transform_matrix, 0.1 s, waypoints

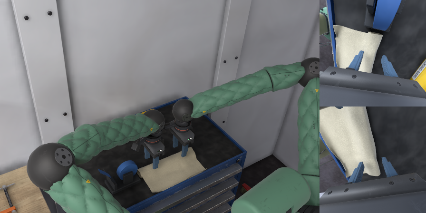R 612 -68 51, 0 0 -100, 100 0 0, 53. L 612 69 52, 0 0 -100, 100 0 0, 53. Base. Camera -258 606 1148, 66 -42 -62, -51 -86 4
right matrix: -0.005 1.000 0.004 0.612 1.000 0.005 -0.002 -0.068 -0.002 0.004 -1.000 0.051; gripper: 0.053
left matrix: -0.004 1.000 -0.002 0.612 1.000 0.004 -0.001 0.069 -0.001 -0.002 -1.000 0.052; gripper: 0.053
base: 0.000 0.000 0.000

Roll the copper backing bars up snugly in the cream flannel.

right matrix: -0.016 1.000 0.004 0.610 1.000 0.016 -0.002 -0.068 -0.002 0.003 -1.000 0.040
left matrix: -0.001 1.000 0.000 0.609 1.000 0.001 0.001 0.069 0.001 0.000 -1.000 0.041
